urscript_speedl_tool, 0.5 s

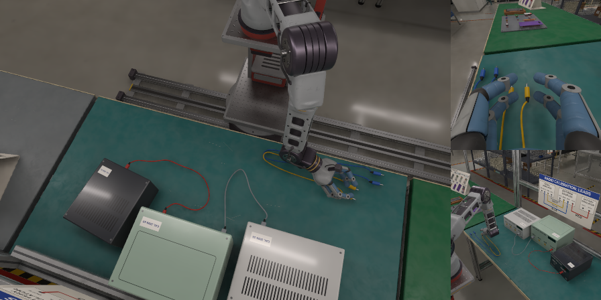R 364 1032 303, 77 48 -41, -47 0 -89, 26, tips 18 -21 147, 18 21 147, -18 21 147, -18 -21 147. Base. Camera 1092, -5 91 41, 100 6 0

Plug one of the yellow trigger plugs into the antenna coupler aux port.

speedl(in_tool([-0.020, 0.004, 0.019, 0.04, -0.01, -0.01]), a=5)
rq_move(226)
set_thumb([0.000, 0.012, -0.004])
set_index([0.000, -0.017, -0.004])
set_middle([0.000, -0.016, -0.004])
set_ring([0.000, 0.014, -0.004])
set_base([0.000, 0.000, 0.000])
